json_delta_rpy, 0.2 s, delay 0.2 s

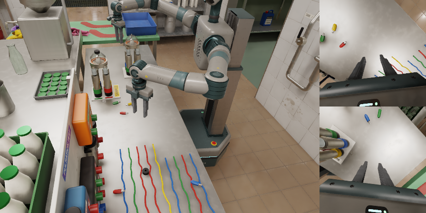R 683 -346 178, 0 0 -100, 62 -78 0, 41. L 533 504 141, 0 -1 -100, -82 58 0, 54. Base. Camera 531 1359 888, -9 -77 -64, -100 9 4

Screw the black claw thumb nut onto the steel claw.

{"right": {"position": {"x": 0.0, "y": 0.3, "z": 0.1}}, "left": {"position": {"x": -3.3, "y": 53.7, "z": -19.1}}}
